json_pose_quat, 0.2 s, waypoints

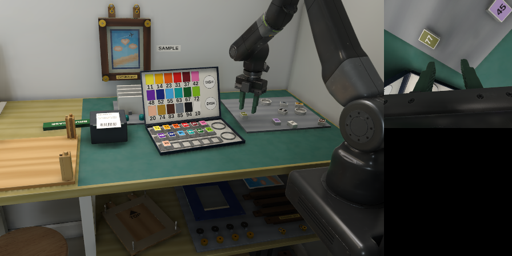R 608 60 871, 0 0 -100, -79 -62 0, 43. Base. Camera -512 598 1382, 86 -25 -45, -25 -97 5
{"arm": {"position": [0.608, 0.060, 0.871], "rotation": [0.001, -0.899, 0.438, 0.003], "gripper": 0.043}, "base": [0.000, 0.000, 0.000]}

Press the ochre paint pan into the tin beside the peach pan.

{"arm": {"position": [0.633, 0.000, 0.871], "rotation": [0.002, -0.921, 0.390, -0.001]}}
